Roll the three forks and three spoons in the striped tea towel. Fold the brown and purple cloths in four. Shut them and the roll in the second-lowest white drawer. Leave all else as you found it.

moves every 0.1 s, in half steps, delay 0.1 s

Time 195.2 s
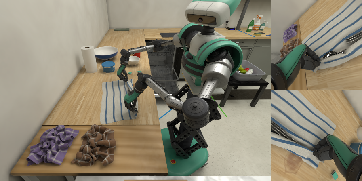C535 R475656510542590505410543489000t515540624i521553626m504548626r488547622l472549609e544602561 L491656424514599502598486513000t513462625i519450626m505449625r487453622l472451609e555602354

R494508500 L496516499498500520500
R494506500 L497512497499500516500
R497504500 L499510499499500510500e504498496
Re499494501 L500504500500500506500
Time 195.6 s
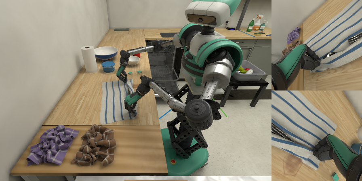C535 R474657509542590505410543489000t515540624i521553626m504548626r488547622l472549609e544603560 L490659424502600501599498512000t513462625i519450626m505449625r487453622l472451609e557603353

hold
L500500500
R500502500
hold
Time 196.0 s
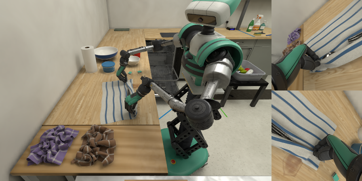C535 R474657509542590505410543489000t515540624i521553626m504548626r488547622l472549609e544602560 L490660424501600501599499512000t513462625i519450626m505449625r487453622l472451609e558603352

hold
hold
Li501496501m500496500r500496500l500497500
Ll499495501
Li500496501m500496500r500496500l497493502
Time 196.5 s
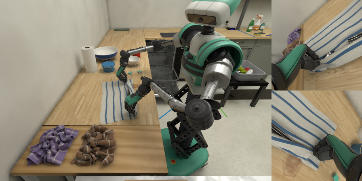C535 R474657509542590505410543489000t515540624i521553626m504548626r488547622l472549609e543602560 L490660424501600501599499512000t514458624i520445627m505446626r487451622l472450609e558603352

Li500491501m500491503r500491503l498493502
Li500494501m500491503l498493502
Li500494501m500491503r501491503l498492501
Li500493500m500491502r501491502l499492501
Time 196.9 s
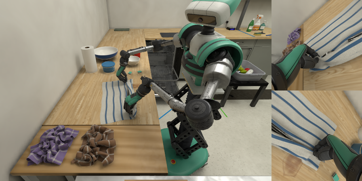C535 R474657509542590505410543489000t515540624i521553626m504548626r488547622l472549609e543602560 L490660424501600501599499512000t516445619i521432629m505434629r487442624l469440612e558603352

Li500496500m500491502r501491502l499492501
Li500496500m500491502r501491502l499492500
Li500496500m500491501r500491501l500492500
Lm500491501r500491501l500492499
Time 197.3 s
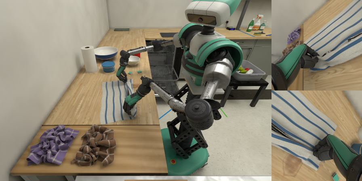C535 R474657509542590505410543489000t515540624i521553626m504548626r488547622l472549609e543602560 L490660424501600501599499512002t516443618i521427629m505423632r488431627l468430613e558603352

Li500496500m500491501r500491501l500492499
Li500496500m500491500r500491501l501492499
Li500496500m500490500r500491500l501492499
Li500496500m500490500r499491500l501492498
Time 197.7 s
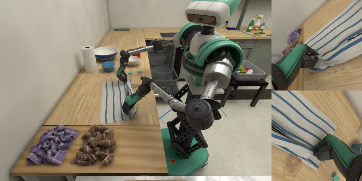C535 R474657509542590505410543489000t515540624i521553626m504548626r488547622l472549609e543602560 L490660424501600501599499512007t516440617i521424629m504412632r488419628l468419612e558603352

Li500496500m500490499r499491499l503496499
Li500496500m500490499r499491499l503496499
Li500496500m500490499r499491499l503496499
Li500496500m500490498r500491499l502496499
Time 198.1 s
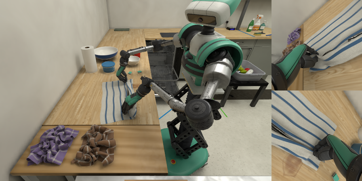C535 R474657509542590505410543489000t515540624i521553626m504548626r488547622l472549609e543602560 L490660424501600501599499512015t517438616i521419629m504399632r487408627l471414610e558603352

Li501496500m500491498r500491498l501497499
Li501496499m500491497r500491498l500497499
Li500496499m500491497r499491498l500497499
Lm500491497r499492497l500497499
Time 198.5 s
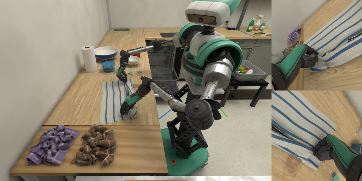C535 R474657509542590505410543489000t515540624i521553626m504548626r488547622l472549609e543602560 L490660424501600501599499512022t517438616i521416629m504387629r487396625l472410609e558603352

Li500496500m500491497l500497499
Lm500493497r500496498l499497499
Li501496500m500495497r500493497l499497499
Li500496499m500495497r499493497l499497499
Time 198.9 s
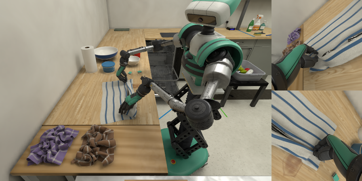C535 R474657509542590505410543489000t515540624i521553626m504548626r488547622l472549609e543602560 L490660424501600501599499512028t517438616i521413629m504377625r486389622l472406608e558603352

L497500500i500496499m500494496r499494497l499497499
L493500499m500494496r499494497l499497499
L487502499i500496499m500494496r500494497l499497499
L482504499m500493496r500495497l500497499
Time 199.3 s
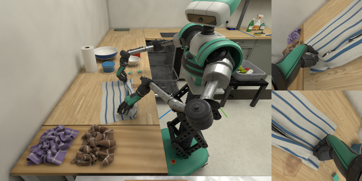C535 R474657509542590505410543489000t515540624i521553626m504548626r488547622l472549609e543602560 L488660424501600501599499513032t517438616i521413629m504370621r485381618l471403606e557603353

L476504500m500493495r500496497l499497499
L474504498m500494496r500496497l499497499
L474502498m500496496r500495496l499497498
L474500498m500498498r499494496l499497498
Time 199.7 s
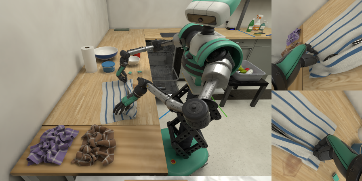C535 R474657509542590505410543489000t515540624i521553626m504548626r488547622l472549609e543602560 L484661424501600501599499512035t517438616i521414629m504362615r485375615l470400604e556604354

L474500498r499494496l499496498
L474500498r499494495l498493496
L474500498
L473500497
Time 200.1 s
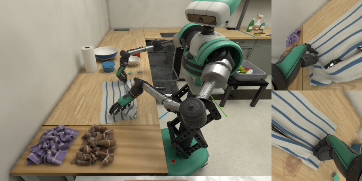C535 R474657509542590505410543489000t515540624i521553626m504548626r488547622l472549609e543602560 L478661423501600501599499512036t517438616i521414629m504361614r484368609l469393601e554604356

L474500495l499497498
L476500497l499497498
L474500498l499497498
L473500497l499497498
